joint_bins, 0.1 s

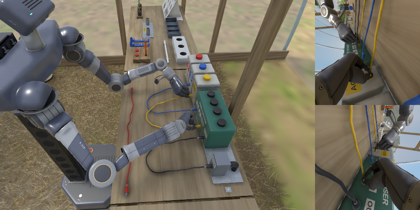R joints 37 61 -78 68 92 -34 -105, 672 -96 58, 81 8 -58, -10 100 0, 0, tips 21 39 124, 18 56 125, 7 45 64, -10 42 57, -22 41 52. L joints 8 39 -4 68 52 -68 -121, 673 134 57, 81 -6 -59, 8 100 0, 0, tips 18 -38 125, 17 -56 127, 7 -45 64, -10 -43 57, -22 -42 52. Torso joints 560. Base. Camera 449 -692 845, 4 69 -72, 100 -5 0

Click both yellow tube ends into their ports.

129 128 127 129 127 129 129 1 128 128 128 128 128 128 128 128 128 128 128 128 128 128 128 128 127 128 129 128 128 128 0 128 128 128 128 128 128 128 128 128 128 128 128 128 128 128 128 128 128 128
